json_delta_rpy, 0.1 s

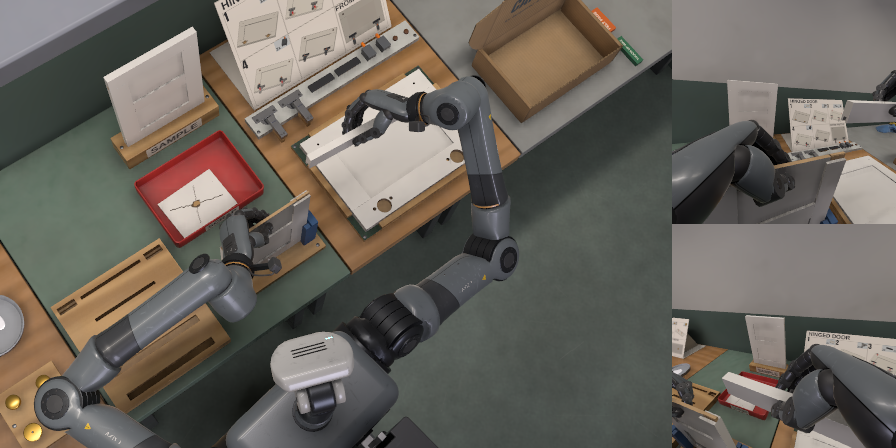R 382 -440 360, 10 61 -78, 99 -12 4, 9, tips 17 32 124, 24 58 124, 6 56 123, -13 56 120. L 389 -209 269, -3 -71 -70, -97 18 -14, 0, tips 17 -37 123, 24 -54 125, 6 -53 124, -13 -51 120. Base. Camera -44 216 1929, 19 -30 -94, -70 -71 8

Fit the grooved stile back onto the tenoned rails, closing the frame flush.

{"right": {"grip": 0.00}, "left": {"thumb": {"thumb_x": -1.0, "thumb_y": 1.3, "thumb_z": 0.1}, "index": {"index_x": 0.0, "index_y": -2.1, "index_z": 0.0}, "middle": {"middle_x": 0.0, "middle_y": -2.1, "middle_z": -0.1}, "ring": {"ring_x": 0.0, "ring_y": -2.1, "ring_z": 0.0}}}
